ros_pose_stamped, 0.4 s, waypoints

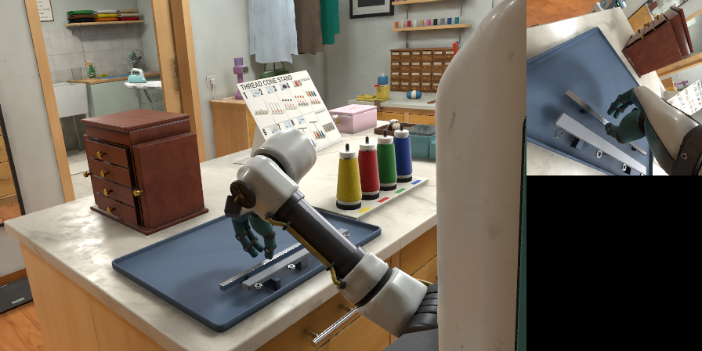R 487 -333 47, -5 -25 -97, 98 -19 0, 15, tips 15 32 124, 24 62 125, 7 62 125, -10 40 65, -22 39 59. Base. Camera 36 280 416, 56 -78 -29, -82 -56 -7
pose: {position: {x: 0.4869, y: -0.3329, z: 0.0470}, orientation: {x: 0.765, y: 0.631, z: -0.102, w: 0.083}}
gripper: {position: 0.0148}
thumb: {thumb_x: 0.0155, thumb_y: 0.0323, thumb_z: 0.1237}
index: {index_x: 0.0235, index_y: 0.0617, index_z: 0.1254}
middle: {middle_x: 0.0065, middle_y: 0.0624, middle_z: 0.1247}
ring: {ring_x: -0.0098, ring_y: 0.0403, ring_z: 0.0655}
little: {little_x: -0.0216, little_y: 0.0389, little_z: 0.0590}
base: {forward: 0.0000, left: 0.0000, turn_left: 0.000}

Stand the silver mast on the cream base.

pose: {position: {x: 0.4871, y: -0.3333, z: 0.0252}, orientation: {x: 0.765, y: 0.631, z: -0.101, w: 0.084}}
gripper: {position: 0.0164}
thumb: {thumb_x: 0.0155, thumb_y: 0.0308, thumb_z: 0.1244}
index: {index_x: 0.0239, index_y: 0.0630, index_z: 0.1258}
middle: {middle_x: 0.0065, middle_y: 0.0630, middle_z: 0.1252}
ring: {ring_x: -0.0099, ring_y: 0.0404, ring_z: 0.0666}
little: {little_x: -0.0214, little_y: 0.0384, little_z: 0.0597}
base: {forward: -0.0001, left: 0.0000, turn_left: 0.000}
